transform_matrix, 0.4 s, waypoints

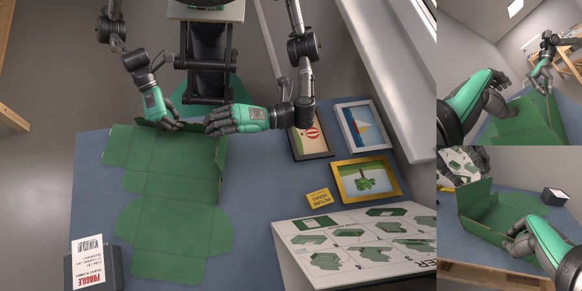R 492 -42 876, 7 50 -86, 99 6 12, 0, tips 19 39 122, 21 50 124, 8 49 124, -12 46 120, -27 49 110. L 546 84 983, 12 -70 -70, -12 69 -71, 56, tips 15 -12 124, 21 -82 126, 4 -82 125, -12 -82 122, -28 -84 110. Base. Camera 881 112 1626, -40 -3 -92, -8 100 0
right matrix: -0.113 0.991 0.072 0.492 0.861 0.062 0.504 -0.042 0.495 0.119 -0.860 0.876; gripper: 0.000; thumb: 0.019 0.039 0.122; index: 0.021 0.050 0.124; middle: 0.008 0.049 0.124; ring: -0.012 0.046 0.120; little: -0.027 0.049 0.110
left matrix: -0.986 -0.116 0.118 0.546 -0.166 0.690 -0.705 0.084 0.000 -0.715 -0.699 0.983; gripper: 0.056; thumb: 0.015 -0.012 0.124; index: 0.021 -0.082 0.126; middle: 0.004 -0.082 0.125; ring: -0.012 -0.082 0.122; little: -0.028 -0.084 0.110
base: 0.000 0.000 0.000

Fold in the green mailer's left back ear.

right matrix: -0.104 0.993 0.060 0.492 0.866 0.060 0.497 -0.042 0.490 0.103 -0.866 0.865; thumb: 0.021 0.075 0.100; index: 0.019 0.028 0.112; middle: 0.005 0.038 0.118; ring: -0.011 0.043 0.119; little: -0.027 0.048 0.110
left matrix: -0.985 -0.125 0.121 0.548 -0.174 0.693 -0.700 0.083 0.004 -0.710 -0.704 0.982; gripper: 0.055; thumb: 0.016 -0.013 0.124; index: 0.021 -0.083 0.126; middle: 0.004 -0.083 0.125
